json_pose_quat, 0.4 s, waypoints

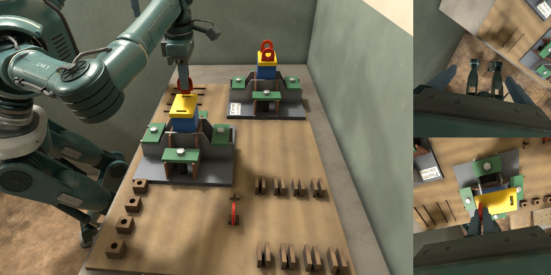R 410 -309 215, 0 0 -100, -47 -88 0, 6. L 375 76 326, 0 0 -100, -11 -99 0, 110. Base. Camera 227 -968 549, 27 75 -60, 93 -37 -5
{"right": {"position": [0.410, -0.309, 0.215], "rotation": [0.001, 0.971, -0.241, -0.001], "gripper": 0.006}, "left": {"position": [0.375, 0.076, 0.326], "rotation": [0.000, -0.998, 0.055, -0.001], "gripper": 0.110}, "base": [0.000, 0.000, 0.000]}

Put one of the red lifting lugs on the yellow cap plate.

{"right": {"position": [0.410, -0.308, 0.211], "gripper": 0.000}}
